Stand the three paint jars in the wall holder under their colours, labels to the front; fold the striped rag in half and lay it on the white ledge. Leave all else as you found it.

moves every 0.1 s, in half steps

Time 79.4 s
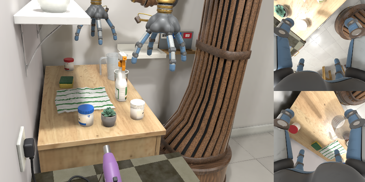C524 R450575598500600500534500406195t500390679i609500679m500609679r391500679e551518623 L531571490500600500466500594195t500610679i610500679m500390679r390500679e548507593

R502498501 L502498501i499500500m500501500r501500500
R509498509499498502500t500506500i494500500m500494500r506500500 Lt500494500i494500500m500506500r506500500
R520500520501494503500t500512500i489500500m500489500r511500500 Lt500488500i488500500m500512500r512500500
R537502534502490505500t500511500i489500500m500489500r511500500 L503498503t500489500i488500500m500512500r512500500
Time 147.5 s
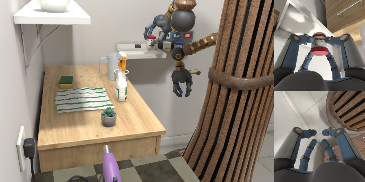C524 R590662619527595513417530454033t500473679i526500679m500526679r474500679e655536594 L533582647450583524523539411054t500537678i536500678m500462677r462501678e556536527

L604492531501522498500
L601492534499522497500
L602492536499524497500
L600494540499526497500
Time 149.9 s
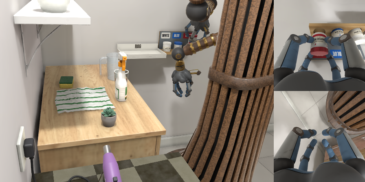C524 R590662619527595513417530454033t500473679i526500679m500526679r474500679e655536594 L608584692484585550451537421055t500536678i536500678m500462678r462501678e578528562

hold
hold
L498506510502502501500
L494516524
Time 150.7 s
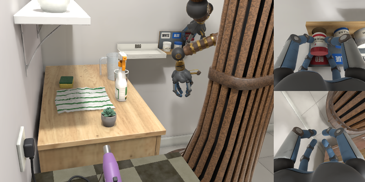C524 R590662619527595513417530454033t500473679i526500679m500526679r474500679e655536594 L606593701484585550450537421055t500536678i536500678m500462678r462501678e579525568

L497526501
L499520497
L500516496
L500514496
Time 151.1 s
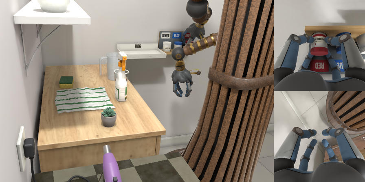C524 R590662619527595513417530454033t500473679i526500679m500526679r474500679e655536594 L605599701484585550450537422055t500536678i536500678m500462678r462501678e580524569

L499508497
hold
Li479502490m499518493
hold
Lt500489496i484502493m499514495r515499495
Lt500496499i494501498m500505499r505500499
Lt500501500i501500500m500499500r499500500
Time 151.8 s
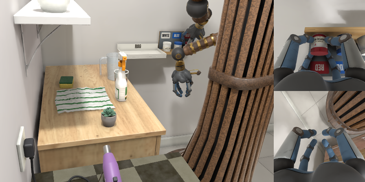C524 R590662619527595513417530454033t500473679i526500679m500526679r474500679e655536594 L606600701484585550450537422056t500537679i537500678m500461678r461500678e580524569

Lt500501500i501500500
Lt500502500i502500500m499499500r499500500
Lt500502500i502500500m500498500r498500500
L499500497t500506500i507500500m500494500r494500500
Lt500507500i508500500m500492500r493500500
Lt500506500m500495500r495500500
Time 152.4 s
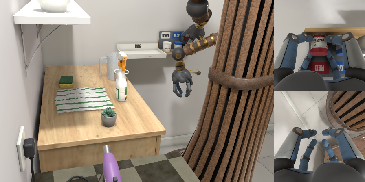C524 R590662619527595513417530454033t500473679i526500679m500526679r474500679e655536594 L605600701484585550450537422069t500543679i544500679m499455678r455500678e580524569

Lm501499500
R499496497 L499494497
R499482497 L500484496
R500466496502500501500 L500470489
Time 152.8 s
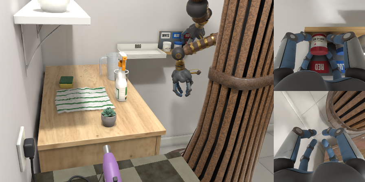C524 R590661619527595513417530454033t500473679i526500679m500526679r474500679e656536595 L605599701484585550450537422073t500546679i547500679m500453678r453500679e579524569

R498444495507502505500 L504458480
R497428492509504510500 L506450472
R498422490511506514500 L497450462
R500426491512508512500 L483452449502500501500
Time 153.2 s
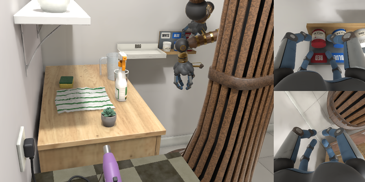C524 R589646618520596518413526458033t500473679i526500679m500526679r474500679e669535601 L606589695484585550450537422073t500546679i547500679m500454678r453500679e578527563

R499442493509506509500 L465450436
R496462494507504505500 L447450426
R497480497 L436452423
R499492497502500501500 L432454422
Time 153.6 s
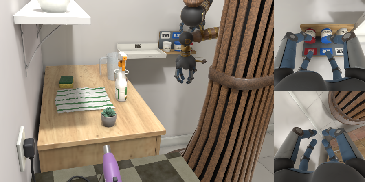C524 R589637617516596523411524462033t500473679i526500679m500526679r474500679e675534604 L596578681484584551450538422073t500546679i547500679m500454678r453500679e569533548

Re500498509 L429456423500498500500
R500500500500500500500 L428458425499496502500
R500500500 L428458425498494504500
L427458422497492503500
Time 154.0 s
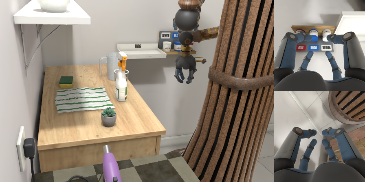C524 R589637617516596523411524462033t500473679i526500679m500526679r474500679e675534605 L581569664483584551451538421073t500546679i547500679m500454678r453500679e561536533

L427460424495490502500
L427460424497492503500
L427462424498492504500e464500443
L426464421498492504500e462496442
